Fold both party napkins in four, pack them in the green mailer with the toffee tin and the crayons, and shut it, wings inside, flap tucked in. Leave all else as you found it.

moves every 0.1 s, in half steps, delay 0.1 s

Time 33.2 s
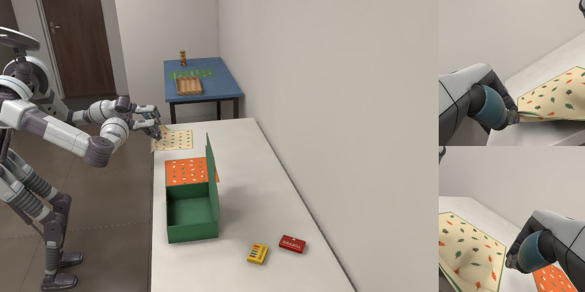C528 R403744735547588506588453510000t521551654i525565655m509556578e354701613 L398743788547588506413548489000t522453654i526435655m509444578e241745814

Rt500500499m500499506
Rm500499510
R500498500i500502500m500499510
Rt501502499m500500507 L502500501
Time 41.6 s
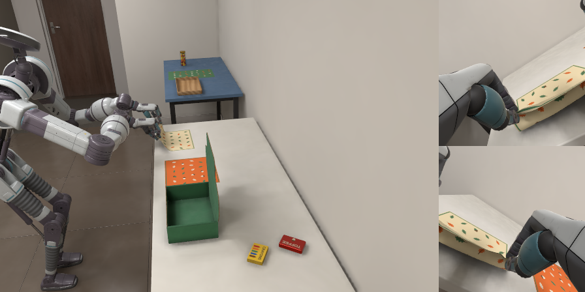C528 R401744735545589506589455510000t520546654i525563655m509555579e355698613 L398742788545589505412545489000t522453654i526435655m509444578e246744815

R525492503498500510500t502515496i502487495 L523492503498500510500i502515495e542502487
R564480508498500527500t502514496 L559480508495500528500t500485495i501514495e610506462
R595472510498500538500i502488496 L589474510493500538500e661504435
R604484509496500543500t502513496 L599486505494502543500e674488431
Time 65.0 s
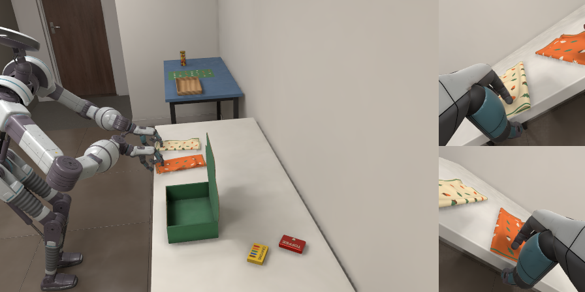C528 R402765684536593504592463510027t521527653i521594655m508554593e331700568 L397763741536593504408537489026t521473653i522409655m509446592e274730821

Ri501490499 Li501505499
R489516500500498489500i501489498 L489514500502500490500
R477524497503498471500 L477522499503500471500i501505499
R465530495506500459500i501489498e459550494 L467526497504500458500e421538492
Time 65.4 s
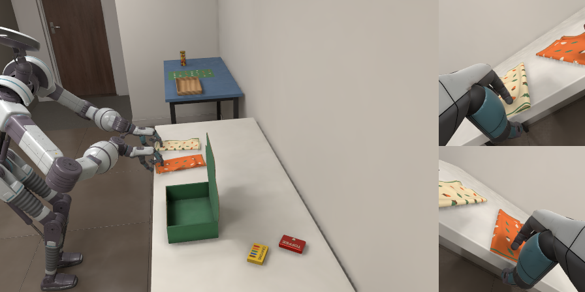C528 R402765684543590505590457511026t521527653i522592655m508554593e330701567 L396764741542591505410542489026t521473653i522409655m509446592e272731821

R463530496506500457500 L465528497505500455500i501507499e417540486
R466530499504500457500i501488499 L467526496505498455500i501508499e420540479
R470530499504500457500 L471526497505500455500i501509499e427538473
R477518499504500467500i502487499 L478514496504500467500e449526482
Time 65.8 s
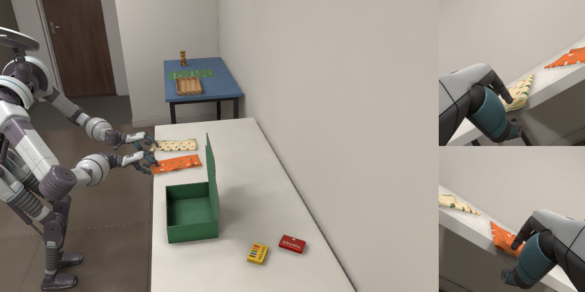C528 R396768683569572508571430508026t521527653i522593655m508554593e322711567 L390767740569572508428569491026t521473653i522408655m509446592e256739819

R487502499i501491499 L486498497t500499500i500506499
R497492501i501496499 L496490499500500496500t500498499i500504499
R502494501t500505499i500496499m500500499 L503492499t500493499i500504499m500500498
R502496501t501508499i501494499m500500496 L503494499t500498500i500500501m500500501
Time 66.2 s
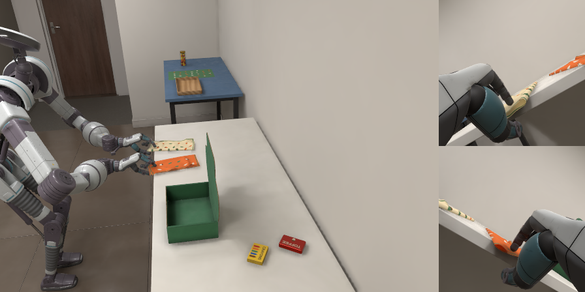C528 R394768683576564509564423507024t521527653i522588654m508554593e319716568 L389766740576564509436577492023t521472653i522413654m509446592e250742816

R504494501t500501500i500500501m500500501 L503492499t500497501i500502501m500500501
R504494501t500501501i500498501m500500501 L502494501t500498501i500502501
R504496501t500501501i500498501 L504496501t500496500i501505500
R504496501t500503500i501495500 L504498501t500495500i501506500
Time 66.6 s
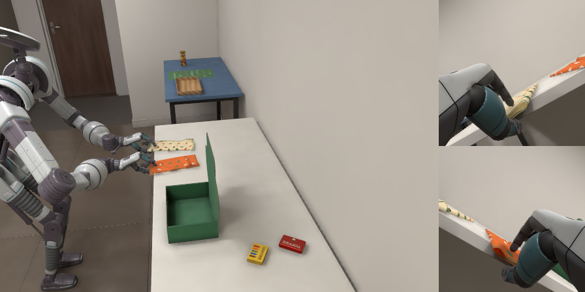C528 R395767683576564509564423507019t522530653i523586655m509554592e320715568 L389765740576564509436577492017t521468654i522414655m509446593e250742816

R504496501t500505500i501494500 L504496500t500499500i500502500
R503496499t499505500i500494500 L504496500t500495499i500505499m500500499
R503496499i500495500 L503496499t500498500i500502500m499500500
R504496500t500504500i501494500 L503496499t500495500i501505500
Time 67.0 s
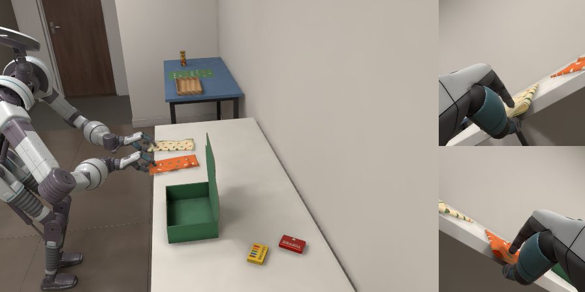C528 R396766683576564509564423507010t521536653i523579655m509554593e320715568 L390764740576564509436577492011t522464653i523420655m509446593e251742816

R504496501t500505500 L504496501
R500492500i500495500 L502492501t500496500i501505500
R496488500t500505500i500496500 L496490500t499495500i500505500m501500500
Rt500505500i500494500 L494490500t500495500i500505500
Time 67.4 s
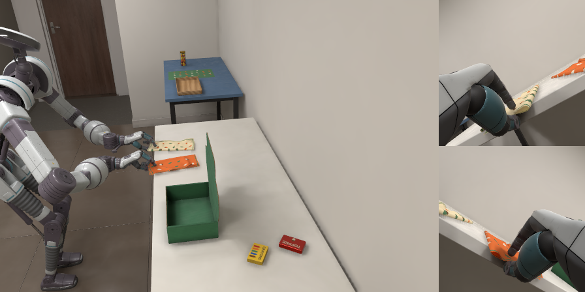C528 R396764683576564509564424507003t521541653i524573655m509554593e320714567 L391762740576564509436577492004t522459653i524424655m508446593e251741816

R498496499t500505500i501494500 Lt500495500i500505500
Rt500505500i501494500 Lt500495500i501505500
R500500500t500505500i501494499 Lt500495500i501505500
Rt500505500i501494499 Lt500495500i501505500
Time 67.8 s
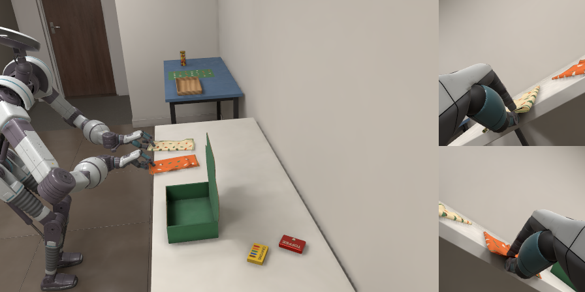C528 R396763683576564509564424507000t522546653i525567656m509554593e320714567 L390761740576564509436577492000t522453653i524430655m509446593e251741817

Rt500506500 Lt500495500i501505500
Rt500507499 Lt500495500i501506499
Rt500505498 Lt500493499i501507498
Rt501510497i502489497m500500498 Lt500492498
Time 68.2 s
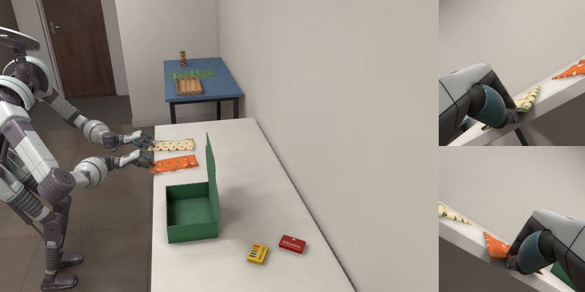C528 R396763683576564509564423507000t521548654i525567656m509554593e320714567 L390761740576564509436577492000t522452654i525432656m509446593e251741817

Rt501514495i502485495m500499496 Lt500488496i501512496m500500496
Rt501515495i502485495 Lt501484495i502516495
Rm500500496 Lm500501496
R510482502506504507500m500500496 L511480500491496507500m500500496
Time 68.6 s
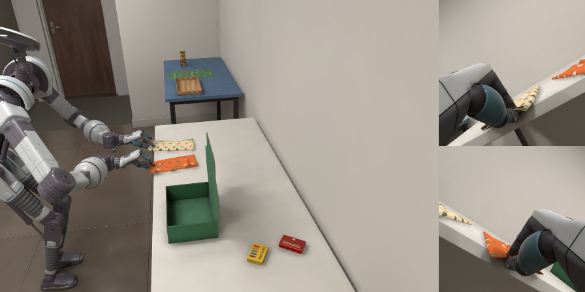C528 R396763683576564509564423507000t521547654i525566656m509553589e320714567 L390761740576564509436577492000t521451655i525433656m509446589e251741817

R523454503516510519500t501516495i502485495m500500496e517480500 L523454503481490516500i503516494m500500496e536496495
R535436503520512530500m500500496e526466500 L537436504475488525500t502482494m500500496e557488497
R543434504518510535500m500500496e531458497 L542436502475490531500m500500496e571480500
R551436507510506540500m500500496e540450501 L549436500481494538500m500500496e590470501
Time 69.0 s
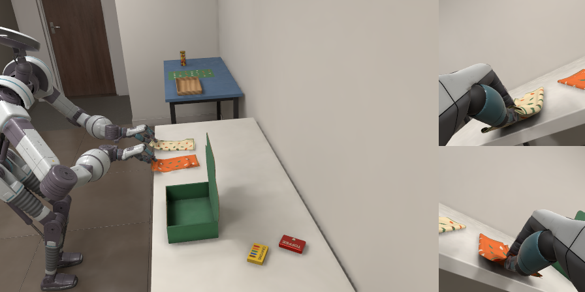C528 R401754684566574512575434495000t521547654i525566655m509554584e323710567 L395752741567574504428566478000t521450654i525432656m509446585e257740816

R555436509502502544500m500500496e551440507 L556436501489500543500m500500496e607460502
R539452509497498533500m500501497 L541454499495502535500m500500497e582466500
R517478505498498516500 L518480498m500499497e539482500
Rm500502499 Le506496500
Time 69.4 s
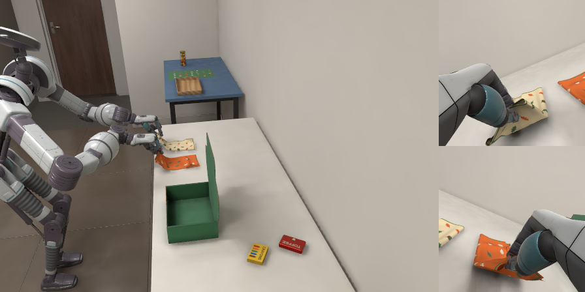C528 R409744685546588512589455493000t521547654i525566655m509554579e331700568 L404742741547588499415545472000t521450654i525432656m509446580e276733816

Lm500498499
hold
hold
hold
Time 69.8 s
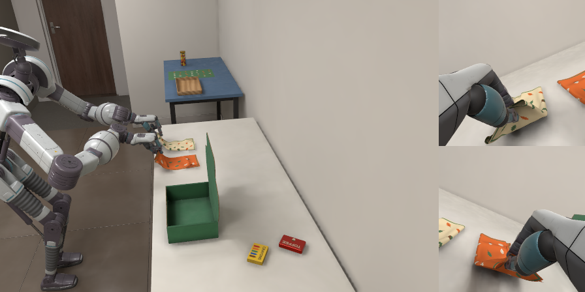C528 R409744685545588512589455493000t521547654i525566655m509556579e332699568 L403742741547588499415545472000t521450654i525432656m509444579e277733816

R503504499 L504502500
hold
hold
hold
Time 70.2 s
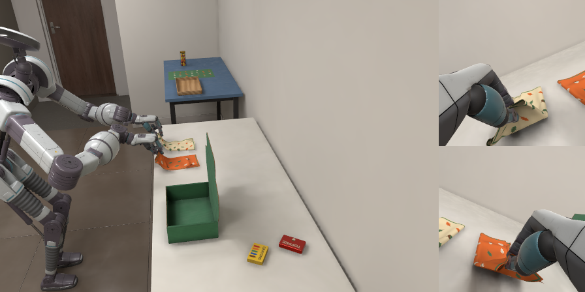C528 R409744685545588512589455493000t521547654i525566655m509556579e332699568 L404742741547588499415545472000t521450654i525432656m509444579e277733816

R538488507499500519500 L540488501495502517500
R577474513499498536500 L582476500492504536500
R604470520501496546500e560444543 L611472503489504543500e627448462
R604490520501496546500e561452552 L611490501489504543500e621448456
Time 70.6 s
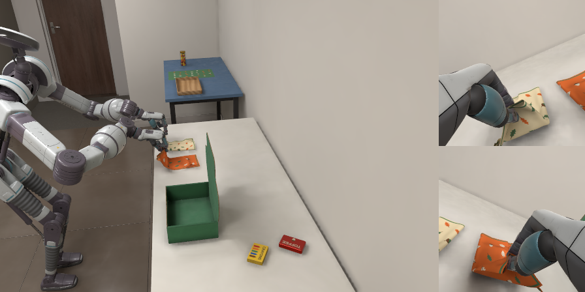C528 R419741687531595512595470494000t521547654i525566655m509556579e336695571 L414739741532594495409530472000t521450654i525432656m509444579e287730813

R602500519503498540500e555464561 L607502502489502539500e609454447
R598514520504498534500i503485495e550480569 L603516500489500534500e596460437
R597532517503500529500e543490575 L601532501491500529500i502517494e584464435
R592544517504500527500e539498580 L596544502490500524500e575466435
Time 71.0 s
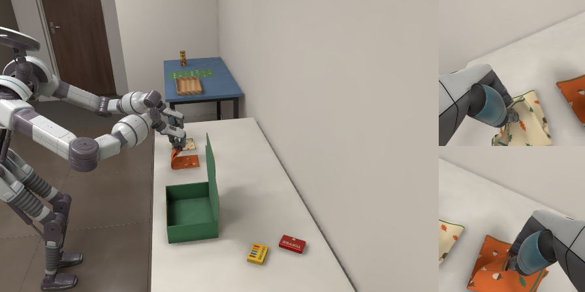C528 R439743691502599513600498496000t521548654i525566655m509556579e348688584 L435741741505599487404501472000t521450654i525432656m509444579e310720802

R575550513503500520500e530506570 L577552501493500519500t501484495
R555550509501500513500e519510559 L558552501495500513500
R540552507500502511500e513514553 L540552501498500510500
R535548505501502509500e510512549 L534548501497498507500
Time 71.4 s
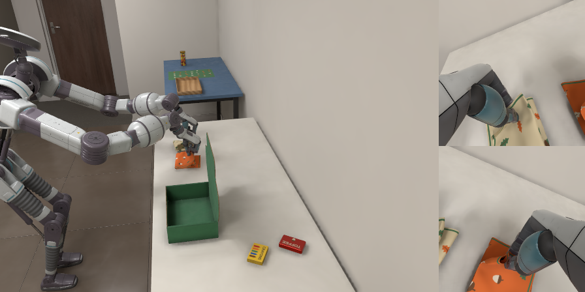C528 R453754694487598515599514496000t522548654i526566656m509556579e355688599 L450752741491598482405486472000t521450654i524432656m509444579e324714790

R520536504500500504500 L519538501499498504500
hold
R498502499 L499502502
hold
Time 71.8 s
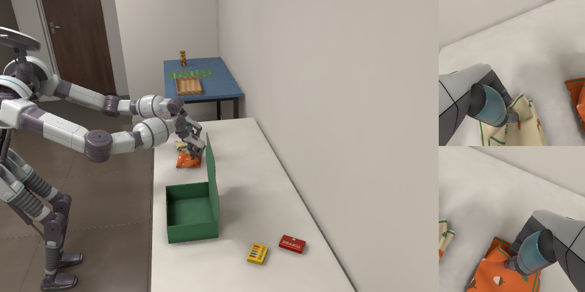C528 R456759695483597515598517496000t522548654i526566656m509556579e357690606 L454757741488597481406483472000t521450654i524432656m509444579e327712784

L500500500500500500500
hold
R502502501 L502502501
hold
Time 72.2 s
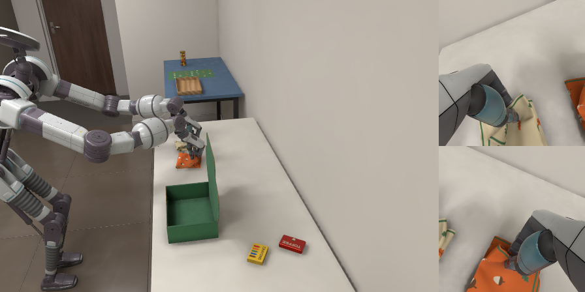C528 R456759695484598515598517496000t522548654i526566656m509556579e356690606 L454757741488597481406483472000t521450654i524432656m509444579e327712784

R500498500
hold
hold
hold
R506500500
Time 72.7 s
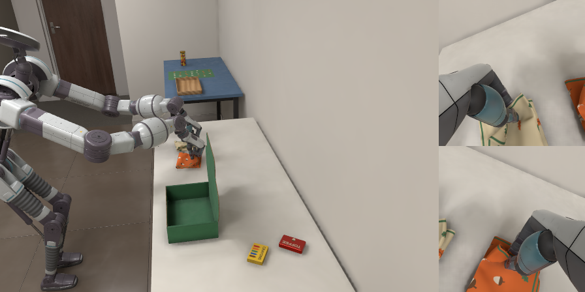C528 R456759695484598515598517496000t522548654i526566656m509556579e356690606 L454757741488597481406483472000t521450654i524432656m509444579e327712784

R510500502
Rt500510497i500491497m500499503 Lt501491496i502511496m500501503
R504500501t500498498i498506500m500498509 Lt501503498i500499499m500502509
Rt500491499i498509499m500500510 Lt500511499i499490500m500500509
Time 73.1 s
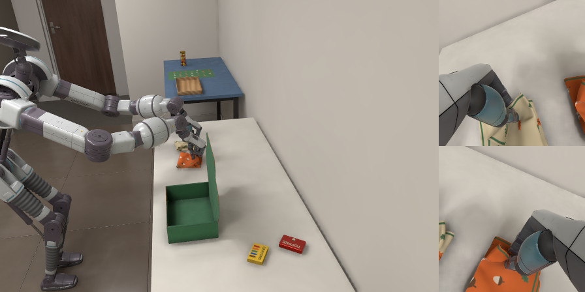C528 R457759695484597515598517496000t522548654i526566656m509556579e357690607 L454757741488597481406483472000t521450654i524432656m509444579e327712784

Rt500490499i498514499m500500508 Lt500512500i498488500m500502510
Ri498513499m500500507 Lt500511500i499490500m499500507
Rt500496500i499507500 Lt500504500i500496499m500500503
Rm500500502 Lm500499502
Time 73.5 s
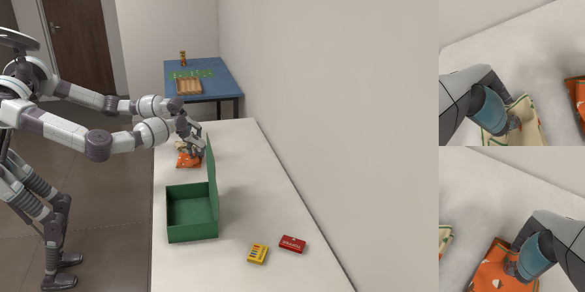C528 R457759695484598515598517496005t521539653i524575655m509555589e357690607 L454757741488597481406483472005t521460653i523423655m509446590e327712784

R500500500500498500500t500499500i500501500m500500501 L498500499501502498500
R505500504496488499500t500495500i499504500 L493498495506514490500t500504500i499496500
R510498508493476495500t500498500i500501500 L490496494512524481500t500503500i499498500
R515496512490476492500t500496500i499504500 L492496503514524480500t500506500i499495500
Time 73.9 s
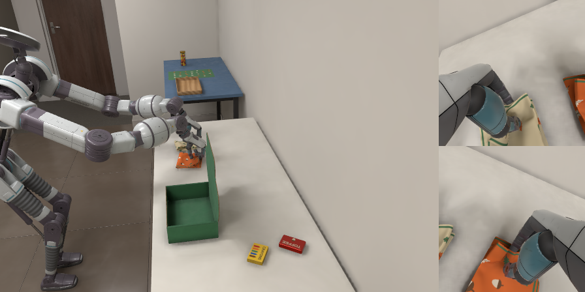C528 R458759695484598514599516499011t521536653i523580655m509554593e357689608 L453757741490598483404486476010t521463653i524420654m509445593e326713786

R516498513488482491500t500494500i499506500 L502496516513518484500t500506500i499494500
R519498512490490492500 L512498529511510487500
R522500509490496492500t501500500i500501500 L518500535510504491500t500501500i500499500
R523498507492498493500t501499500i500501500 L525500540511500494500t500503500i499498500
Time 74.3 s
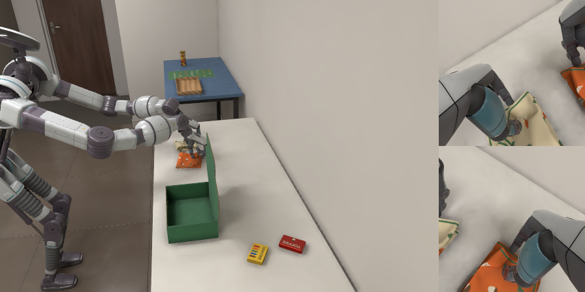C528 R461759697487599506599512511018t521531653i522585655m509554593e359688612 L453756743500600493401499488019t521469653i523415654m509445593e322714791

R520496510492500493500t500496500i499504499 L532498539509498493500t500505500i499495500
R520496508494500493500t500494500 L535498536
R519492507498500495500t500499500i500501500 L537494536502500494500t500501500i500499500
R519472506501500492500t500498500i500502500e506484500 L535472527t501502500i500498500
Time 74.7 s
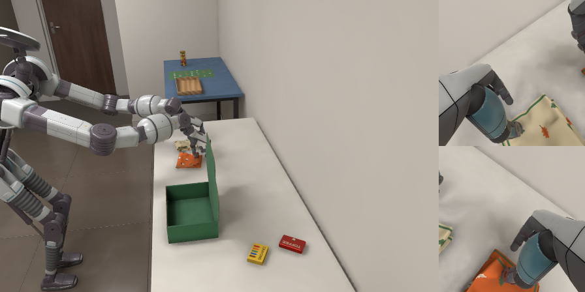C528 R466758698492600500599508511023t521528653i522588655m509554593e360687617 L459756751505600500401505488024t521473653i522411655m509445593e324712791

R512452498502500490500t500495500i499505500e504478480 L522450515t501505500i500495500
R479444483502500490500t500493500i499507500e494482444 L483438495t500506500i499494500
R439452469501500492500e481492413 L436450481t500505500
R413464459500500494500e471498396 L407464474501500503500
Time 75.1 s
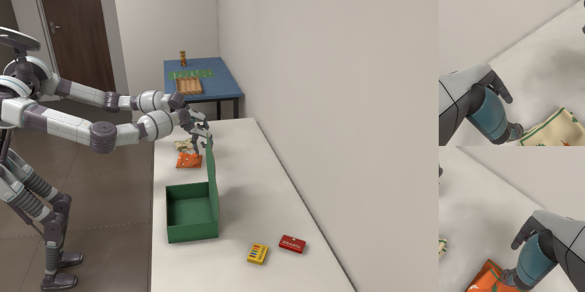C528 R469751699498600500599502512029t521524653i522593654m509554593e361683612 L465749756506600500401506488030t522476653i522407655m509445593e326708792

R402470459e465498398 L398472470500500504500e454520551
R399478457501500498500e463498403 L394478469500500506500e454518546
R406482460e463498414 L402482472e457518539
R441488474 L436488481
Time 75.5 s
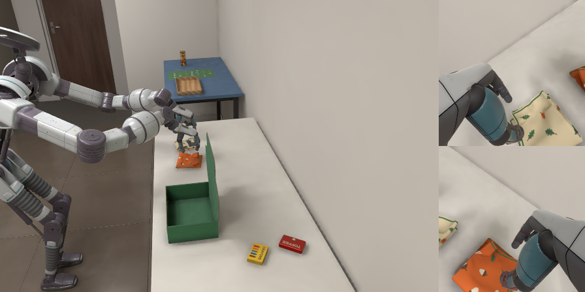C528 R448743690504600500599496512035t521520653i521596655m509554593e354683591 L443741750505600501401505488035t521480653i521404655m509445593e316713803

R476496490 L475498492
hold
R504504501499500502500
hold
